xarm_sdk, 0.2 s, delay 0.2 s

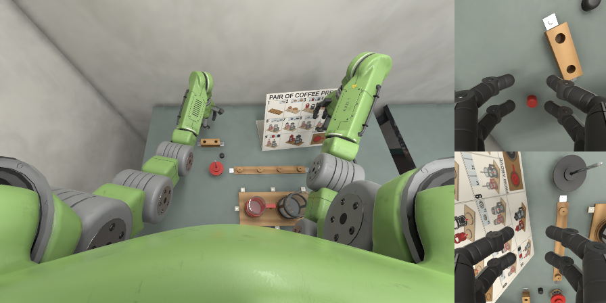R 484 -374 261, 0 1 -100, -100 0 0, 37, tips 18 -26 146, 18 27 146, -18 27 146, -18 -27 146. L 589 97 107, -1 0 -100, -90 44 0, 38, tips 18 27 147, 18 -27 147, -18 -27 146, -18 27 147. Base. Head 0 66. Camera 94 -1 856, 40 0 -91, 0 -100 0
right.set_servo_cartesian([483.7, -374.3, 260.9, -179.9, 0.3, -90.1])
right.set_gripper_position(250)
right.move_thumb(18.5, -26.5, 146.3)
right.move_index(18.4, 26.6, 146.4)
right.move_middle(-18.4, 26.6, 146.4)
right.move_ring(-18.4, -27.0, 146.3)
left.set_servo_cartesian([589.3, 96.9, 107.1, 179.8, -0.2, -116.0])
left.set_gripper_position(254)
left.move_thumb(18.4, 26.7, 146.9)
left.move_index(18.4, -27.0, 146.7)
left.move_middle(-18.4, -26.9, 146.5)
left.move_ring(-18.4, 26.7, 146.8)
base.move(0.0, 0.0, 0.0)
head.move(0.0, 66.0)

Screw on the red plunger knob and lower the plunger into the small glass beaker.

right.set_servo_cartesian([483.5, -374.2, 261.0, -179.9, 0.3, -90.1])
right.set_gripper_position(249)
right.move_index(18.4, 26.9, 146.5)
right.move_middle(-18.4, 26.9, 146.5)
right.move_ring(-18.4, -27.3, 146.4)
left.set_servo_cartesian([612.8, 179.4, 74.3, 179.7, 0.0, -90.4])
left.move_thumb(18.4, 26.5, 146.2)
left.move_index(18.4, -27.3, 146.7)
left.move_middle(-18.4, -27.4, 146.5)
left.move_ring(-18.4, 27.0, 146.9)
base.move(0.0, 0.1, 0.0)
head.move(0.0, 65.9)
